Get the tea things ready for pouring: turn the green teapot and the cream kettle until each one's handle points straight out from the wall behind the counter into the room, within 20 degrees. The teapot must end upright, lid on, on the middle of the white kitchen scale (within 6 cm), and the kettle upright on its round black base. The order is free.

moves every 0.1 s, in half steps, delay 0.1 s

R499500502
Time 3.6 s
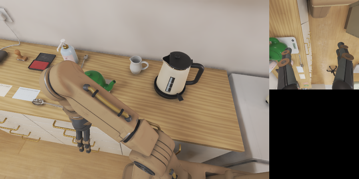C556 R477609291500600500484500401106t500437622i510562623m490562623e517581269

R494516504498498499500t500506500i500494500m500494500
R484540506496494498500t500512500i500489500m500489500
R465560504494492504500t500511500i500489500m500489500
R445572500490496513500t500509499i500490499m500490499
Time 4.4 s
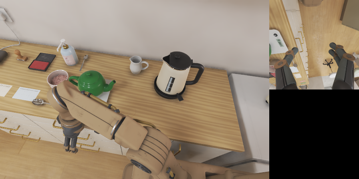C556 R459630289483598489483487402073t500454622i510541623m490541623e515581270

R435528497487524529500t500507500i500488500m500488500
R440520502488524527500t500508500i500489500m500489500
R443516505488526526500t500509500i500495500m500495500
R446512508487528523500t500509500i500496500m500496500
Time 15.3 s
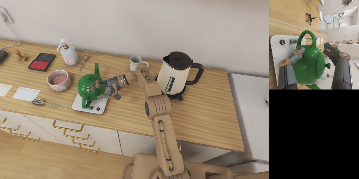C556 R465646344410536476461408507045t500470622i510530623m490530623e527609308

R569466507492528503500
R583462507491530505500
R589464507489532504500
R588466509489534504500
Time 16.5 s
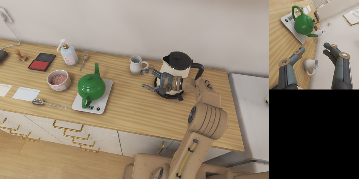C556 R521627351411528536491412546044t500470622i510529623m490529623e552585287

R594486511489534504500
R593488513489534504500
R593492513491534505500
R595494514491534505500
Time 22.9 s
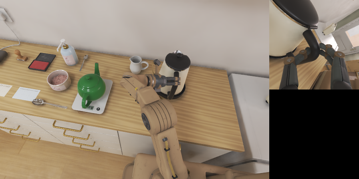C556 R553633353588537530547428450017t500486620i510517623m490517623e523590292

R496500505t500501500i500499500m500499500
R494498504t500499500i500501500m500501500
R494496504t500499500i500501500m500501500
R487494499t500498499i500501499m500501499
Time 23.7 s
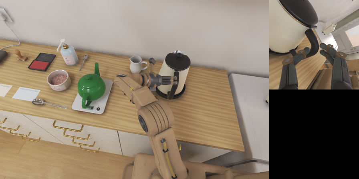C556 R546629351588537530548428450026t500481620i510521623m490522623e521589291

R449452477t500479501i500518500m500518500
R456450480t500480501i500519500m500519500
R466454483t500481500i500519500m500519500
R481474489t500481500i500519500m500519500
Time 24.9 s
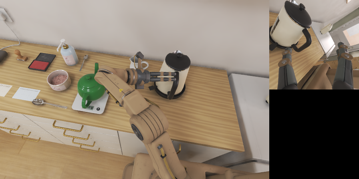C556 R535617345588537530548428450106t500437623i510563624m490563623e516588286

hold
hold
hold
hold
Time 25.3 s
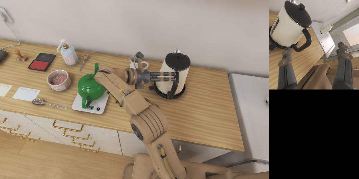C556 R535617345588537530548428450106t500437623i510563624m490563623e516588286

done
